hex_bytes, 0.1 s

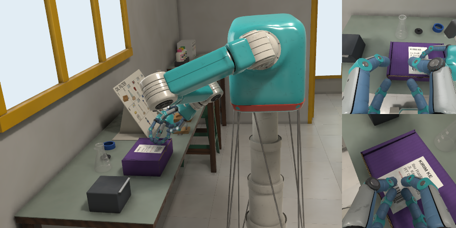R -110 584 1446, -45 73 -52, -20 49 85, 14, tips 0 -13 123, 14 0 123, 0 14 123, -14 0 123. L -55 482 1354, -79 59 15, -28 -58 77, 44, tips 0 29 123, 29 0 123, 0 -28 123, -29 0 123. Base. Camera 685, -3 31 95, 100 8 0

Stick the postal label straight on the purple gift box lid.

7DB82E83F800800800E45800800800800800800800800800800800800800800800800800800A6A800800800800800800800800800800800800800800800
